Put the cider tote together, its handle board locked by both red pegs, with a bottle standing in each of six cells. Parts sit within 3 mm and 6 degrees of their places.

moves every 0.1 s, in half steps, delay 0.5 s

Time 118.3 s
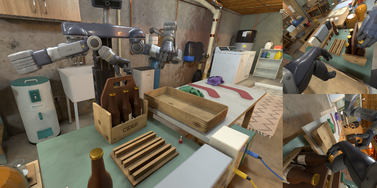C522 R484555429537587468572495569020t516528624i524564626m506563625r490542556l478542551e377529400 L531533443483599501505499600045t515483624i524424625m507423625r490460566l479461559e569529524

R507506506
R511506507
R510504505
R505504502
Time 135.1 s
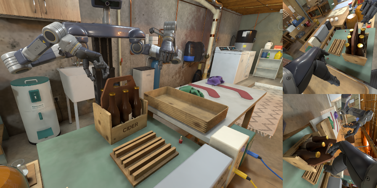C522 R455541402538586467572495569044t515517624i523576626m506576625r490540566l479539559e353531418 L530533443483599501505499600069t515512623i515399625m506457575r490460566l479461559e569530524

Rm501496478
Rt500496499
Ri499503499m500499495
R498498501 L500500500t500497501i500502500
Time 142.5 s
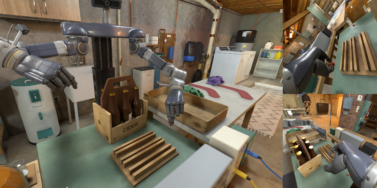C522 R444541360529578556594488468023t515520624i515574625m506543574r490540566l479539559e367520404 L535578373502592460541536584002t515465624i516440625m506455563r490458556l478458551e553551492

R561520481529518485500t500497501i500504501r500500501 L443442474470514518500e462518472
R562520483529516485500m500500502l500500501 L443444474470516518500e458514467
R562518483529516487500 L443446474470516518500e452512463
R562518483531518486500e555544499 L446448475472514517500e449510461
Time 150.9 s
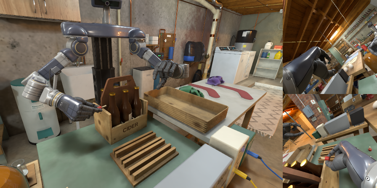C522 R455573376574547548551506414003t515533624i516558625m507545563r489543556l478542551e358559433 L519537373456549424537586535020t515477625i515428625m506456574r490460566l479461559e552553493

R513502518
hold
R501498502500500500500
hold
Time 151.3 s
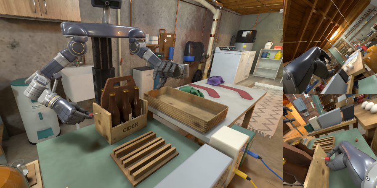C522 R448582383571557542547506412003t515533624i516558625m507545563r489543556l478542551e353561447 L519537373456549424537586535020t515477625i515428625m506456574r490460566l479461559e551553493

Rt503516495 L500498504
hold
hold
hold
hold
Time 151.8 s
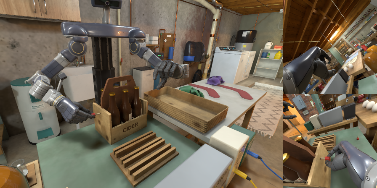C522 R449582385571557542547507412003t515533624i516558625m507545563r489543556l478542551e353561448 L519537372456549424537586535020t515477625i515428625m506456574r490460566l479461559e551553493

hold
R499500503
hold
hold
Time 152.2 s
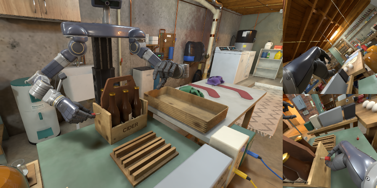C522 R449582385571557542547507412003t516533624i516558625m507545563r489543556l478542551e353561448 L519537373456549424537586535020t515477625i515428625m506456574r490460566l479461559e551553493

hold
R503502503499498503500
R506502504498496505500
R507502506
R504500509
R500498511498500501500
R498498511
R497498510
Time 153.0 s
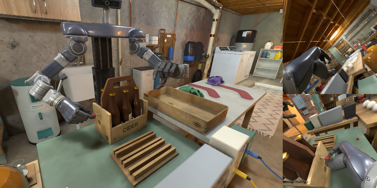C522 R450583385569559543548507413003t516533624i516558625m507545563r489543556l478542551e353561447 L519537373456549424537586535020t515477625i515428625m506456574r490460566l479461559e551553493

R499498509500498500500
R503500503500490500500
R505500496500482500500
R508500493500478500500t499515495e510488452
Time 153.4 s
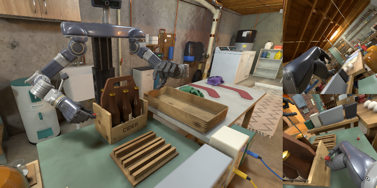C522 R450583386568560542548507412003t517534624i516558625m507545563r489543556l478542551e352561448 L519537372456549424537586535020t515477625i515428625m506456574r490460566l479461559e551553493

R510498492500474500500
R512498491499476498500
R511498494499480498500
R506498498498488501500
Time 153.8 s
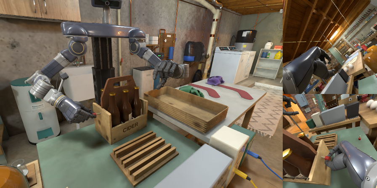C522 R450583386565559547554507416003t518534624i516558625m507545563r489543556l478542551e353561445 L519537373457549424537586535020t515477625i515428625m506456574r490460566l479461559e551553493

hold
hold
hold
hold
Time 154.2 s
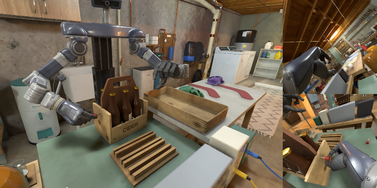C522 R452583385556559558568507427003t516534624i516558625m507545563r489543556l478542551e356558435 L519537373457549424537586535020t515477625i515428625m506456574r490460566l479461559e552553493

Rt503523492i504477490
R501498504t503526489i504474487
R503498507t504527489i506473487
R506498511i505473487
R509498514
R513498517
R513498518
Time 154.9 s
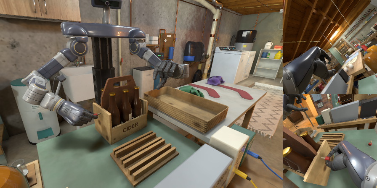C522 R452583384555560558569506428003t515534624i516558625m507545563r489543556l478542551e357558434 L519537373457549424537586535020t515477625i515428625m506456574r490460566l479461559e552553493

R513498518
hold
hold
R506500511
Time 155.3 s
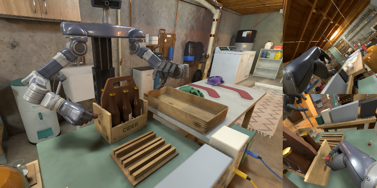C522 R452583385556560558569506428002t515534624i517558625m507545563r489543556l478542551e357558435 L519537372456549424537586535020t515477625i515428625m506456574r490460566l479461559e552554493

hold
hold
R509498512
R512498515
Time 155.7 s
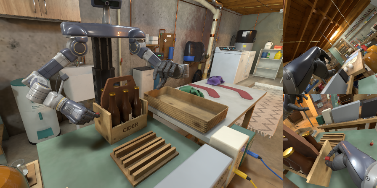C522 R453583386556560558569506428002t515534624i517558625m507545563r489543556l478542551e357559435 L519537372457549424537586535020t515477625i515428625m506456574r490460566l479461559e552554493

R515500518
R515500518
hold
hold
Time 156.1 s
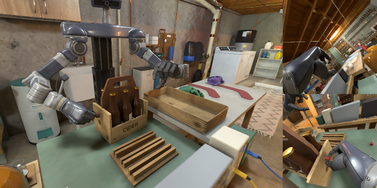C522 R454583387556560558569506428002t515534624i517558625m507545563r489543556l478542551e357559435 L519537372457549424537586535020t515477625i515428625m506456574r490460566l479461559e552554493

hold
R505498509t503514496i502486495
R502498506t500501500i500499500
Rt500498500i500501500
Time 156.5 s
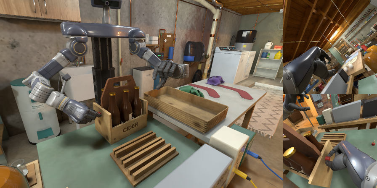C522 R455583388556560558569506428002t515534624i517558625m507545563r489543556l478542551e357559435 L519537372457549424537586535020t515477625i515428625m506456574r490460566l479461559e552554493

Rt500498500i500503500
Rt500497500i500504500
Rt500493500i499509500m500500502r500499502l500499502
Rt501490500i499513500m500499505r501496503l500498504
Rt501493500i499514500m500499504r500499505l500499503
Ri499512500m500499507r500499503l501498503
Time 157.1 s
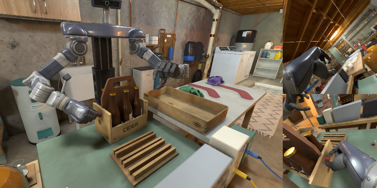C522 R455583388555560558569506428006t514531624i516559625m507545563r489543556l478542551e357559435 L519537373457549424537586535020t515477625i515428625m506456574r490460566l479461559e552554493

Ri499508500m500500506r500501505l501498503
Rm500500506 Le489510493
Rr500501503l501500502 Le477522489
Rt500502500r500499503l500501503 Le470528488
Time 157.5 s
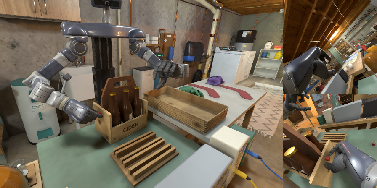C522 R455583388555560558569506428019t515523624i515570625m507544567r490540559l478540554e357559435 L519537373457549424537586535020t515477625i515428625m506456574r490460566l479461559e552553493

Rt500510498i501492499m500500499r500499501l500501501 Le469526486
Rt501519495i502482497m500500497r500500498l500501498 Le467524485
Rt502525492i503474494r500500497 Le466524483
Rt502517495i503482496m500500497r500500497l501501497e498496494 Le466522483
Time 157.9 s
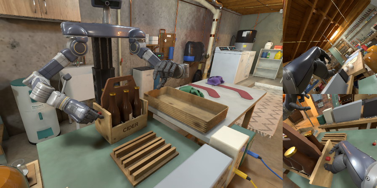C522 R455583388555560558569506428023t515522624i514577625m507544574r490541564l479538557e357559435 L519537373456549424537586535020t515477625i515428625m506456574r490460566l479461559e549556492

R490498491t500486503i499511503m499500502r500500502l501499502 L504498511504498500500e481514494
R474494469498500501500t500482504i499514504r500500502 L511496524513494500500e505504513
R471494451491498505500t499481503i498515503m500500502 L518492536521490499500
R485502444480494514500t499493501i499504501m500500502r500500502 L522492547527488498500
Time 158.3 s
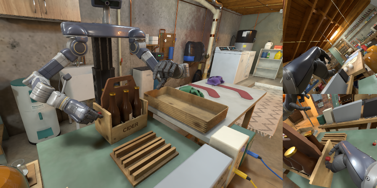C522 R456583389555560559569507428003t515534622i516561622m507544571r490541563l478540557e357559435 L519537373456549424537586535020t515477625i515428625m506456574r490460566l479461559e542562489

R496508439474494521500t500502499i500498499l500500501 L524490553531488497500
R501510440472494521500e514462448 L525490555531488497500
R503510441472494521500 L525492555532488499500
R503510441472494521500 L525492555532488499500
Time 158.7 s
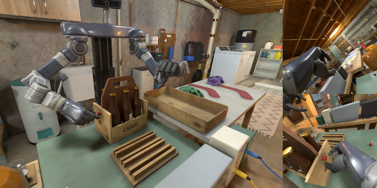C522 R451582382554562557570506429024t515520625i515574626m506543573r490541564l479539558e357557432 L521537377460556427535583544020t515477625i515428625m506456574r490460566l479461559e542563492

R503510441471492519500 L524492553533486498500
R503512441471492519500 L524492553533486498500
R503512441472494521500e525470463 L524492553532488499500e536454521
R502512442472494521500e525470465 L524492553532488499500
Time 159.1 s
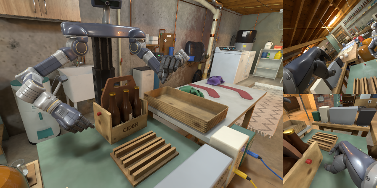C522 R451585368540580545573503431021t515521624i515572625m506543574r490541566l479539559e360549421 L527536389468572439532569565020t515477625i515428625m506456574r490460566l479461559e551559500

R502512442472494521500e529476468 L526492552533486498500
R504512443471494519500e531478469 L523494551533488496500
R503512441471494519500 L523494551531488497500
R502514442472492521500 L523492551532488499500
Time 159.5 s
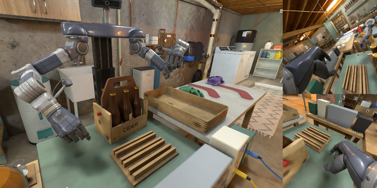C522 R451589354524593529576500435021t515522624i515572625m506543574r490541566l479539559e365543412 L533535400475586456525550583020t515477625i515428625m506456574r490460566l479461559e559551506

R502514444472492521500 L525494550532488499500
R502514444469494520500 L525494548531488497500
R502518444471494519500 L521496544526488496500
R501526446473494519500 L515496535521492499500
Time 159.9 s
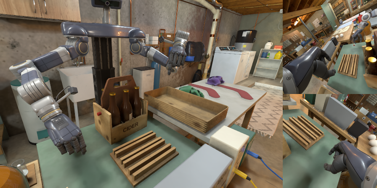C522 R451592339508599509580499440021t515522624i515572625m506543574r490541566l479539559e372538406 L539534412480595475516528595020t515477625i515428625m506456574r490460566l479461559e565540510

R502538461480496514500 L510496522515496499500
R500546483489498506500e526514495 L504498509506498500500
R499536498
R499514503
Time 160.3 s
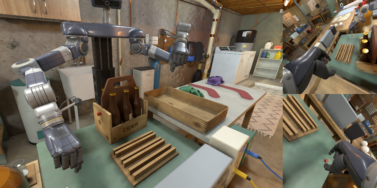C522 R451597324491598485584500445021t515522624i515572625m506543574r490541566l479539559e380536401 L545533424483598497506504600020t515477625i515428625m506456574r490460566l479461559e568532512

L499498503
R499498503500500500500
hold
hold
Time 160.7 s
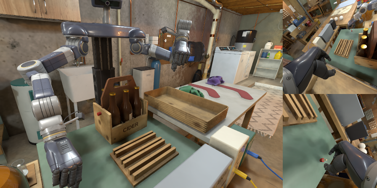C522 R451605319486597478584500446021t515522624i515572625m506543574r490541566l479539559e385539400 L546533426483599502505499600020t515477625i515428625m506456574r490460566l479461559e568529512

hold
hold
R499512503t500504500i500496500
R496526501
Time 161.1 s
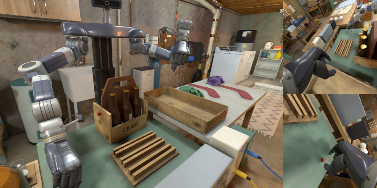C522 R451605319486597478584500446021t515522624i515572625m506543574r490541566l479539559e385539400 L546533426483599501505499600020t515477625i515428625m506456574r490460566l479461559e568529512

R496532501t500504500
R498528501t500504500i500496500
R499516503t499504500i499496500
Rt499504500
R499498503t500504500i500496500
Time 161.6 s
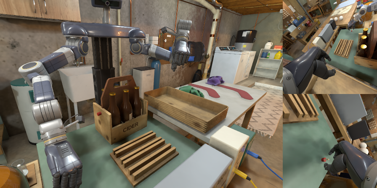C522 R450608319486597478584500446017t515524624i515569625m506543574r490541566l479539559e386541401 L546533426483599501505499600020t515477625i515428625m506456574r490460566l479461559e568529512

Rt500504500i500495500
Rt500504500
Rt500504500i501495500
Rt500504500i501495500
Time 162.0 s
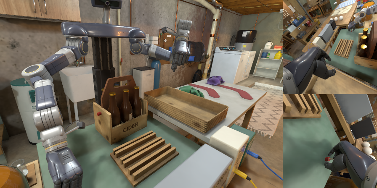C522 R450612319486597478584500446011t515529624i515565625m506543574r490541566l479539559e387543401 L546533426483599501505499600020t515477625i515428625m506456574r490460566l479461559e568529512

Rt500502499i500497499
Rt501506498i501493498m500500498r500500498l500501499
Rt501511496i501489496m500500497r500500497l501500497
hold
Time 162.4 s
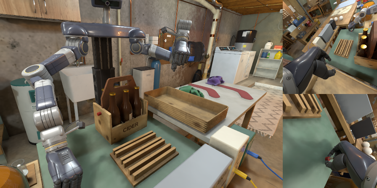C522 R450612319486597478584500446005t515532624i515561626m506543574r490541566l479539559e387543401 L546533426483599501505499600020t515477625i515428625m506456574r490460566l479461559e568529512

Rt501512496i502489496m500500497r500500497l501500497
Rt501511497m500500497r500500497l501500497
Rm500500497
Rm500500497r500500497l500500498
